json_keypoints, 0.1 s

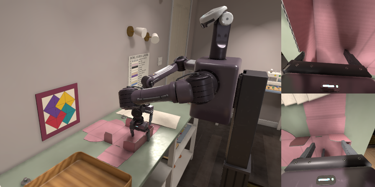R 510 -124 908, 0 12 -99, -100 1 0, 90. L 481 -34 839, -4 -21 -98, 100 -1 -4, 110. Base. Camera -38 935 1517, 45 -83 -32, -87 -49 4
{"right": {"points": [510.3, -138.5, 1027.0, 564.8, -124.6, 907.6, 455.1, -124.0, 908.0]}, "left": {"points": [485.4, -8.7, 955.9, 545.5, -34.6, 836.3, 416.1, -33.4, 841.1]}, "base": [0.0, 0.0, 0.000]}

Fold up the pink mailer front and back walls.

{"right": {"points": [520.7, -140.3, 1042.0, 582.5, -126.2, 926.3, 473.0, -125.7, 919.9]}, "left": {"points": [487.3, -8.0, 945.2, 543.0, -33.8, 823.4, 413.7, -32.5, 832.9]}, "base": [-0.1, 0.0, 0.000]}
